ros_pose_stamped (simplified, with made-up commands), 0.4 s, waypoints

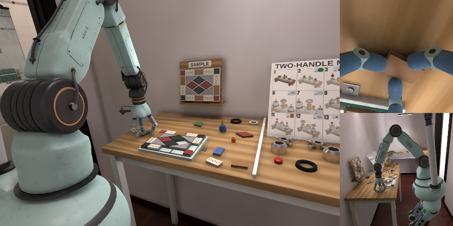R 393 105 7, 1 0 -100, 98 -22 1, 27, tips 0 -21 132, 21 10 133, -19 9 133. Base. Camera -230 -426 348, 81 49 -30, 49 -87 -11
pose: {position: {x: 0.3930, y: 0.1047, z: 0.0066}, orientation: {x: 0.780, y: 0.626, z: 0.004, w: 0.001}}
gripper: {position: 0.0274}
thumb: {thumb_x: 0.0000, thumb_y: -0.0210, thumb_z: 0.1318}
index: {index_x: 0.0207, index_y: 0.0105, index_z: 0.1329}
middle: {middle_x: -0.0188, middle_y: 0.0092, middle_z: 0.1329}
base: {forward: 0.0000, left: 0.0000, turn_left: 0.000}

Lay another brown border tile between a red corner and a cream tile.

pose: {position: {x: 0.3823, y: 0.0694, z: 0.0438}, orientation: {x: 0.769, y: 0.639, z: 0.004, w: 0.001}}
gripper: {position: 0.0128}
thumb: {thumb_x: 0.0000, thumb_y: -0.0184, thumb_z: 0.1305}
index: {index_x: 0.0128, index_y: 0.0074, index_z: 0.1290}
middle: {middle_x: -0.0110, middle_y: 0.0063, middle_z: 0.1291}
